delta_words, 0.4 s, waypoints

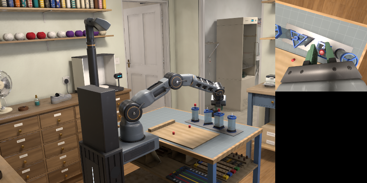R 541 540 1765, 22 82 53, 93 -1 -37, 26. Base. Camera 695, -1 22 98, 100 6 0

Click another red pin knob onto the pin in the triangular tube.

R left 39 up 25 away 5 ccw 2 open 3 B500500500
